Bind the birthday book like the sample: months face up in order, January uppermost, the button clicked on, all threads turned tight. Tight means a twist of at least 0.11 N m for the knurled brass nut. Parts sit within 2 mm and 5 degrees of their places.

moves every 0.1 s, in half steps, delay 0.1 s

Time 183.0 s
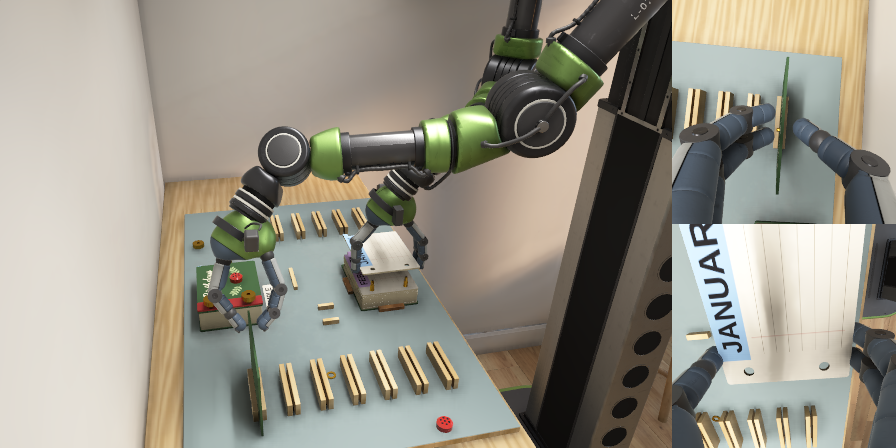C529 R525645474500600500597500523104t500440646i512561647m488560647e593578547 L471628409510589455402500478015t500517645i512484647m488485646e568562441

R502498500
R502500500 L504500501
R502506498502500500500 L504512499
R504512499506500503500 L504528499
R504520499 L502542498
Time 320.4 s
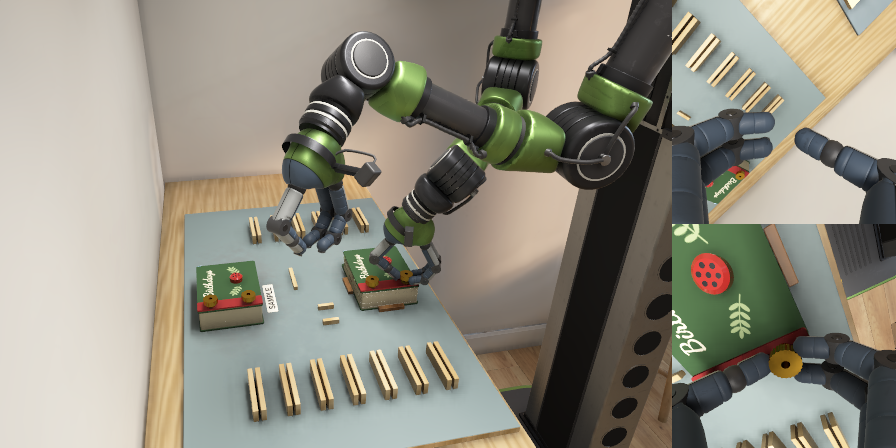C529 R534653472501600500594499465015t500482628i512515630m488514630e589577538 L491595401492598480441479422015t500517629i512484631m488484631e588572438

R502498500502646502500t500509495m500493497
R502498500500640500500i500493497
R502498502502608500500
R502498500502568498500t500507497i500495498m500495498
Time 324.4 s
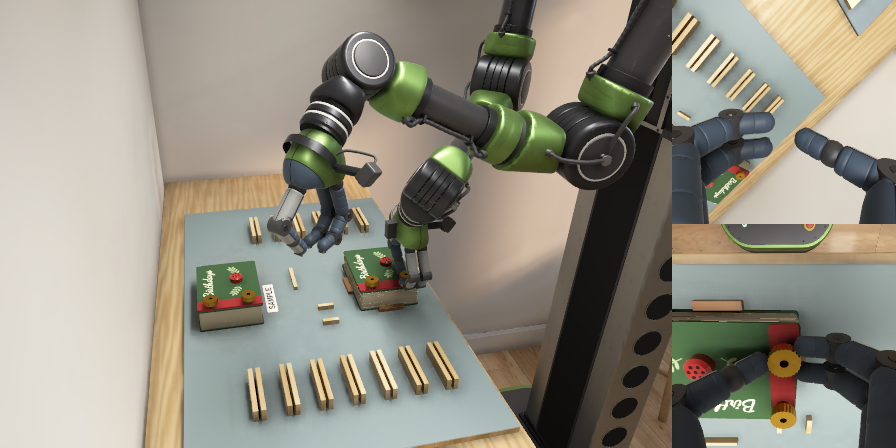C529 R534653471500600500548500412020t500480629i512517630m488516630e585575530 L492595401492598480441479422015t500517629i512484631m488484631e588572438

R502500502500356500500
R502498502500356500500
R502498502500358502500i500501500m500502500
R502498502498362502500
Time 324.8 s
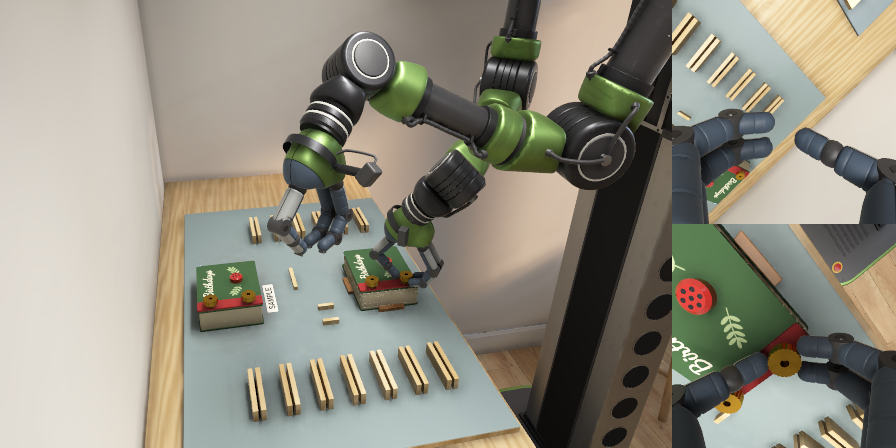C529 R534653471501600501598499481021t500480629i512518630m488517630e592578543 L492595401492598480441479422015t500517629i512484631m488484631e588572438

R502498502498380502500t500504500i500495500m500495500
R500498500498414502500i500495500m500495500
R500498500498454502500t500502501
R500498500498492502500t500501500i500499500m500499500
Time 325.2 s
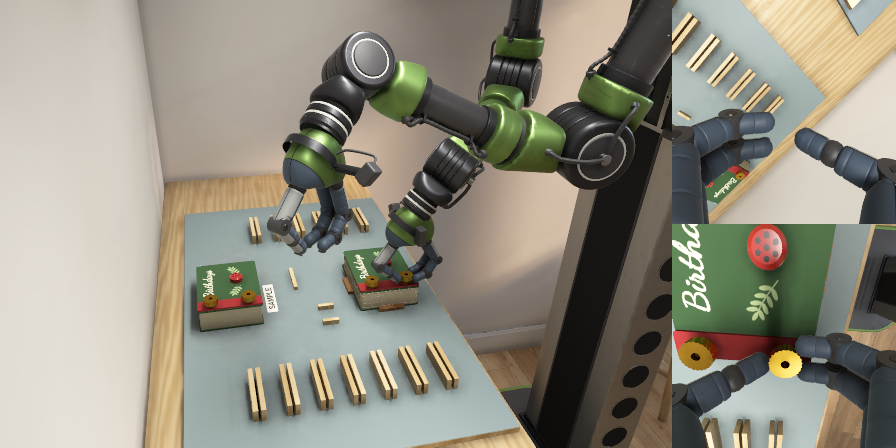C529 R534653471500600501589500546017t500482629i512516631m488516631e596578550 L491595401492598480441479422015t500517629i512484631m488484631e588572438

R502500502500534500500t500505497i500496498m500496498
R502500502500578500500t500509494i500493496m500493496
R502500502500610500500t500511493i500492495m500492495
R502500500500632502500t500508495i500494497m500494497
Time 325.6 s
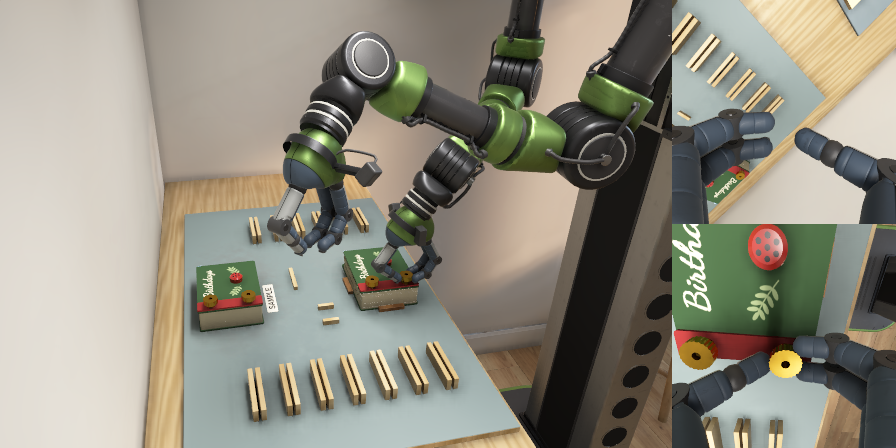C529 R534653471500600501597500522015t500483628i512515630m488515630e594578546 L491595401492598480441479422015t500517629i512484631m488484631e588572438

R502498500500640502500t500509495m500493496
R502496500500644502500m500493497
R502496500500646502500
R502498500502646500500
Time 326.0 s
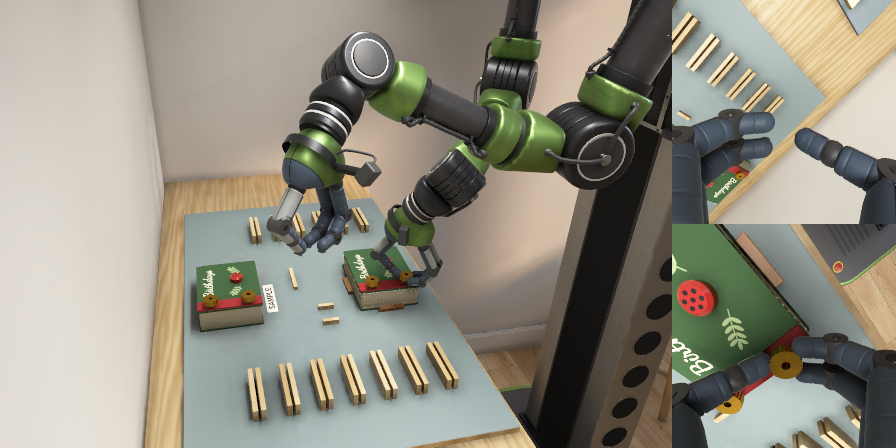C529 R534654472500600499581500442015t500483628i512515630m488515630e587576534 L491595401492598480441479422015t500517629i512484631m488484631e588572438

R502496500502636500500
R502496500502602498500
R500496500502560498500t500506497i500496498m500495498
R500498500502516498500t500501500i500499500m500499500
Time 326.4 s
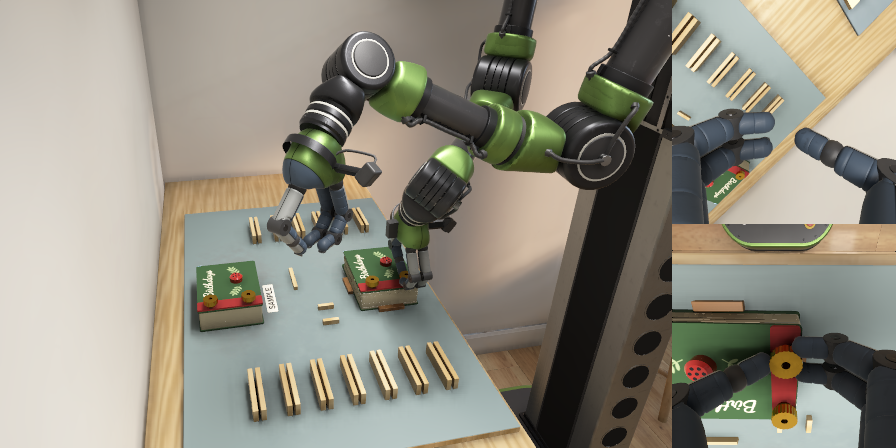C529 R534653472499600500521500402015t500483628i512515630m488515630e581574525 L491595401492598480441479422015t500517629i512484631m488484631e588572438

R500498500500474500500t500499500i500501500m500501500
R502498500500426500500t500498500i500502500m500502500
R502498500500386498500m500503499
R502498500500364498500t500499499
